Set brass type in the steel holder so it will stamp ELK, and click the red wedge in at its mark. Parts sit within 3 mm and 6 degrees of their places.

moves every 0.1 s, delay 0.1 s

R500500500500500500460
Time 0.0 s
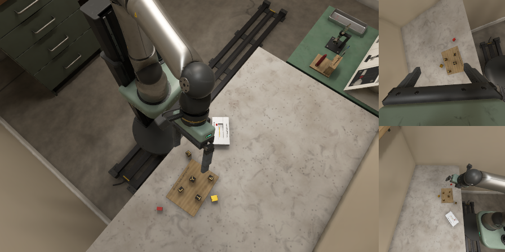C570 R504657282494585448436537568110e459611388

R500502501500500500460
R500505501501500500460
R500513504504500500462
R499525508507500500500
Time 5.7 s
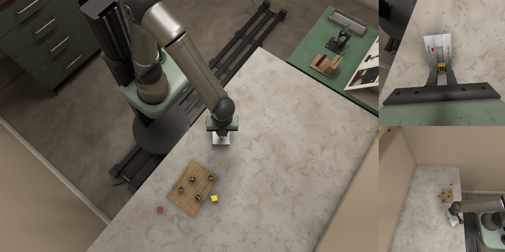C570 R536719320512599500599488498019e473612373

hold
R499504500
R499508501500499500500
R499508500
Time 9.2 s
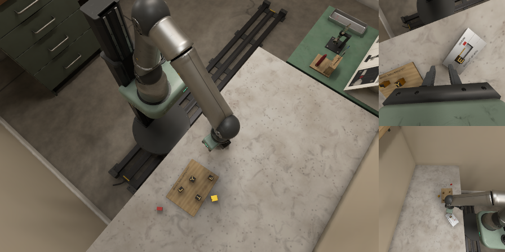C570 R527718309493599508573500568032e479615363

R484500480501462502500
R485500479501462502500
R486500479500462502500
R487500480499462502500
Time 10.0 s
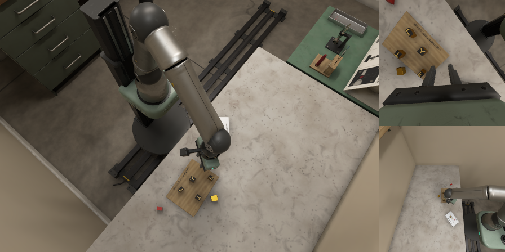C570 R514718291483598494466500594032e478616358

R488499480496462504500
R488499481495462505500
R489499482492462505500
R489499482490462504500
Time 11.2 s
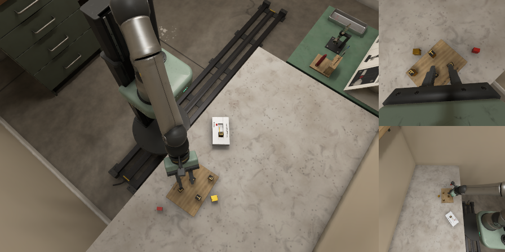C570 R501717270517582445404501472032e466612368

R499500498498496499500
R498502498498496499500
R499502498498495499500
R498500498497496498500
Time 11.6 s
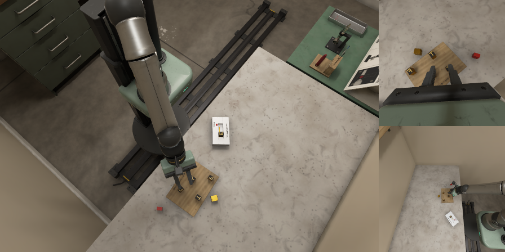C570 R500717269522579443407500464032e462612367

R499499498497496498500
R499500498498495499500
R498499498498495499500
R499499498497496498500
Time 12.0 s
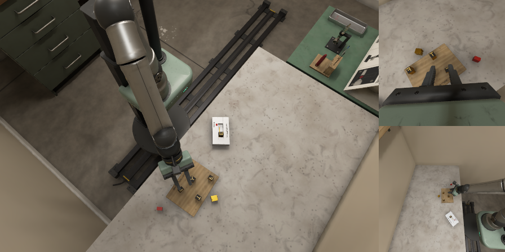C570 R500717268527577442409500458032e456613365

R499500498497496498500
R499500498497495499500
R498499498497495499500
R499500499498496499500
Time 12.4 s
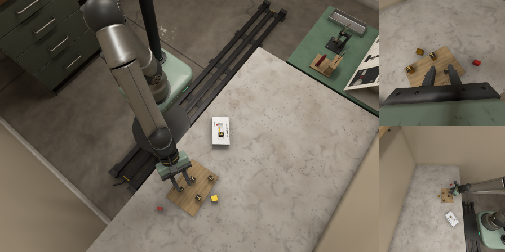C570 R499717267533573440412500452032e449614363

R498500499498496499500
R498500497496494498500
R496502495493488495500
R495504494491485493500
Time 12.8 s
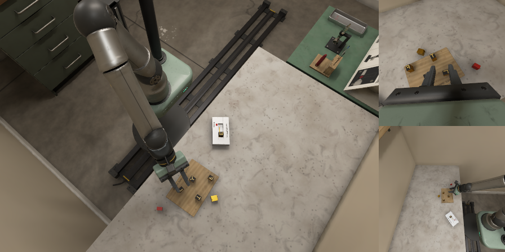C570 R498716266539570440416499445032e442616361

R495504496494490494500
R500505499
R500504500499499499500e503500497
R500503500e505498499
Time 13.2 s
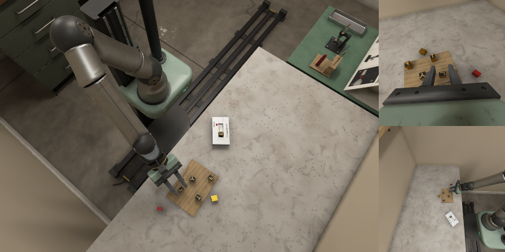C570 R497718265553561441425500433032e427622354

Re503499500
hold
hold
R499503500
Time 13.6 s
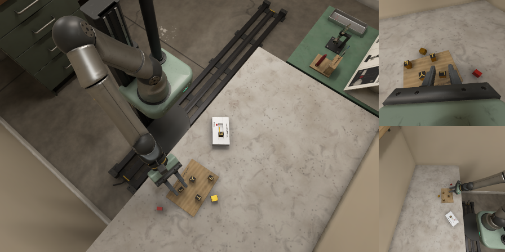C570 R497719265553561441426500433032e428622354

R499507501e507499495
R500511501e510498493
R501511500500499501500e511499492
R500509500e509499494
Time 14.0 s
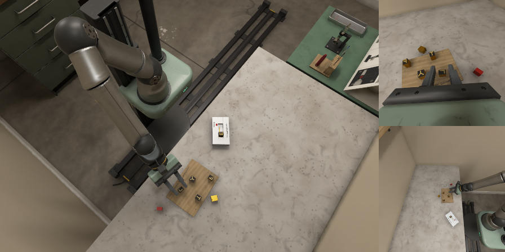C570 R497722265553561441426500433032e431621352

R500506500500500500500e508499496
Re505500498
hold
R499500500
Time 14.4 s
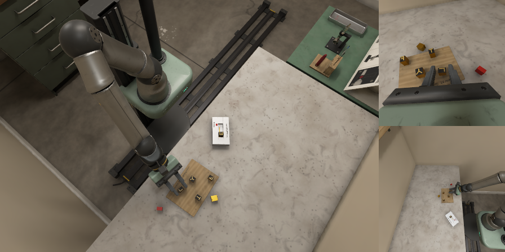C570 R497725265554561441426500433032e434621350

R500500500500500500468
R500500500
hold
hold
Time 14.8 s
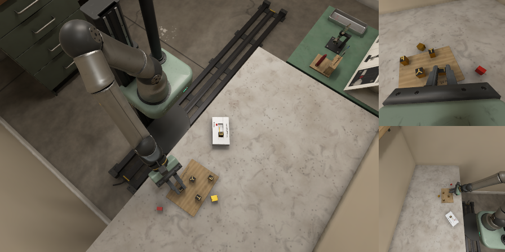C570 R497725265553561441426500433019e434621350

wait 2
R500497500
R501494501501501501500e507495508
R506486507504503504500e519488519
R513480514507505507500e518485528
R519481522510509510500e512488528
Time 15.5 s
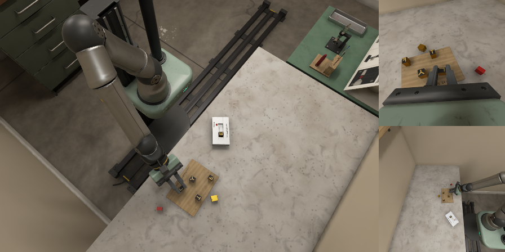C570 R498722266551564442425500434019e437619354

R524485528512513511500e508493522
R528490536512515511500e521492520
R530496541511516510500e537490522
R533499544508517507500e542491525
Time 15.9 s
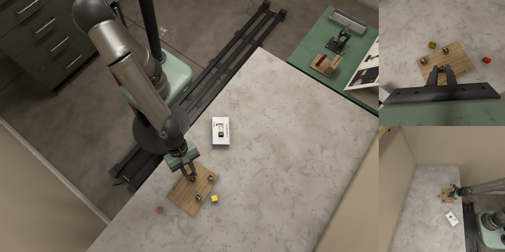C570 R508715278529580447414497449019e445614366

R532500546503517504500e533494522
R530501546498516502500
R529500545493515500500
R529500546488515500500
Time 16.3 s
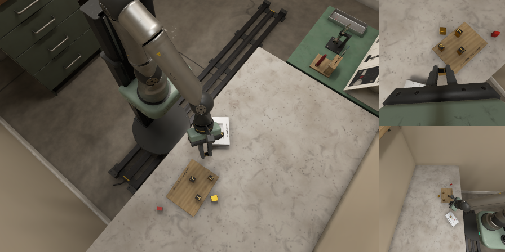C570 R521715298509584446404492472019e459611375

R529499546483515500500
R526500541482512500500e548504536
R519501531484509500500
R513502521488506500500
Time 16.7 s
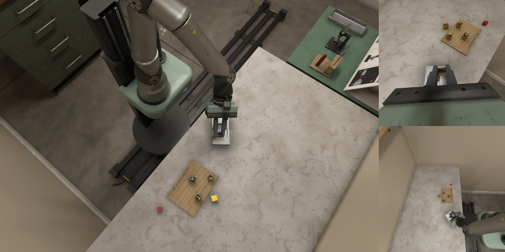C570 R533715317496569428401488494019e475612384

R506505510
R501504501499501500500
R500502500
hold
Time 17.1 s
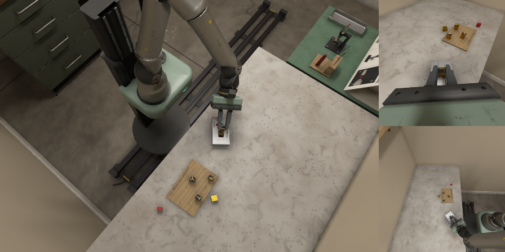C570 R537716323491561421401488502019e485614395

R500501500
hold
hold
R499504499
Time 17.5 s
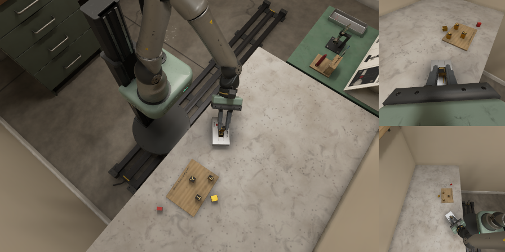C570 R537716323491561421401488502019e486615396

R499508499500499500500
R500509499
R499511499
R499512498
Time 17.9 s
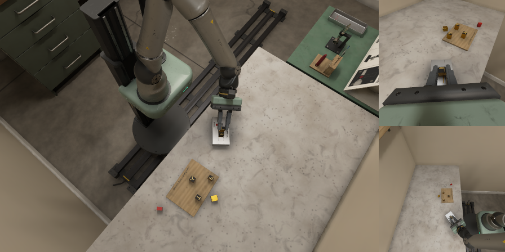C570 R537717323492559420401488501019e488615397

R500513497
R501512497
R501511496
R500510496502500498500
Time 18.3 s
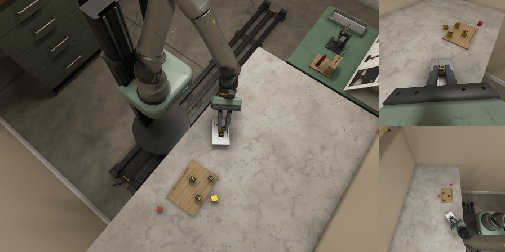C570 R537719324492559420401488501019e490616399

R499511495502500496500
R499512494502500494500
R498513493502500494500
R498512492502500495500
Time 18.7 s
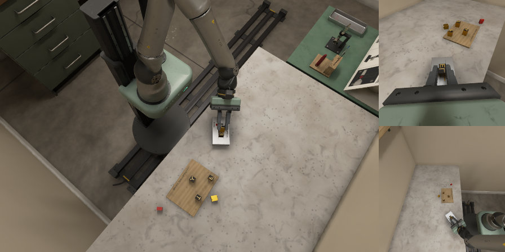C570 R537720324495559419400494501020e489616400

R498510493502500496500e503501497
R498508494502500497500e503501497
R498508494
hold
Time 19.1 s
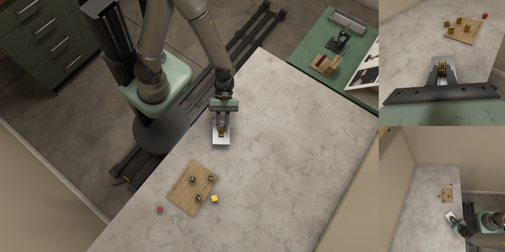C570 R537722323500560420400500500019e488616399

hold
hold
R498503494
R498500494
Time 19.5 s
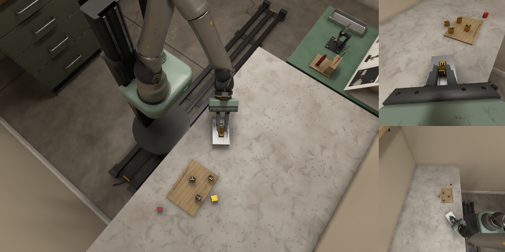C570 R537722323500560420400500500019e489616399

R498495494
R498492495500501501500
R500490498500501503500
R501490501500500506500
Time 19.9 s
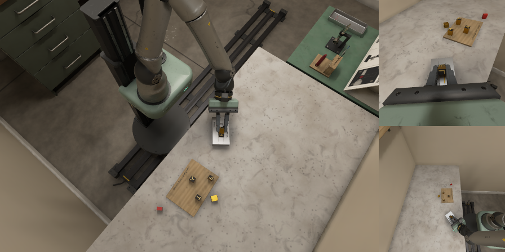C570 R536720322499561421400499501019e486615396

R501493502500500508500
R501496503500500508500
R501497502
hold
